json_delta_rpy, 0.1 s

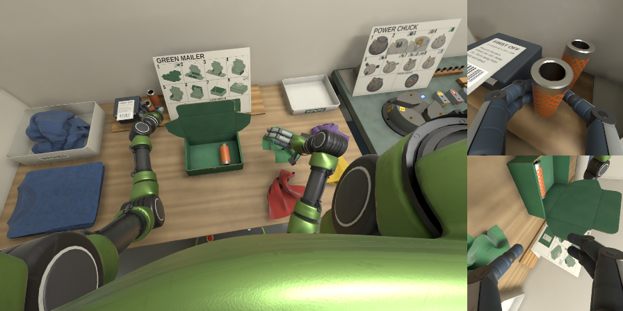R 433 -254 962, 65 61 -45, 12 51 85, 70, tips 0 -44 145, 12 43 146, -12 43 147. L 769 267 865, 82 29 -50, 33 -94 -1, 35, tips 0 30 145, 12 -20 147, -12 -23 146. Base. Camera 92 -13 1626, 41 -9 -91, -21 -98 0

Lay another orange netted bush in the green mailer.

{"left": {"grip": 0.14, "thumb": {"thumb_x": 0.0, "thumb_y": -2.5, "thumb_z": -1.4}, "index": {"index_x": 0.0, "index_y": 3.1, "index_z": -1.3}, "middle": {"middle_x": 0.0, "middle_y": 2.7, "middle_z": -1.4}}}
